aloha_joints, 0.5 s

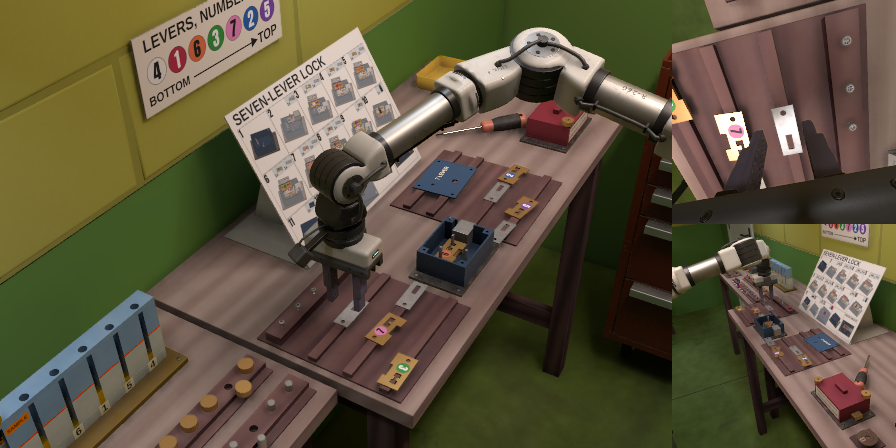R joints 4 104 -106 82 -73 77 158, 716 339 45, -2 0 -100, 99 12 -2, 38. Torso joints 660. Base. Camera 107 1068 882, 52 -61 -59, -78 -63 -4
[0.071, 1.810, -1.851, 1.440, -1.273, 1.339, 2.752, 0.35, 0.660, 0.000, 0.000, 0.000]

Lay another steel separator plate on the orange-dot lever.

[0.062, 1.770, -1.885, 1.432, -1.304, 1.301, 2.762, 0.35, 0.660, 0.000, 0.000, 0.000]
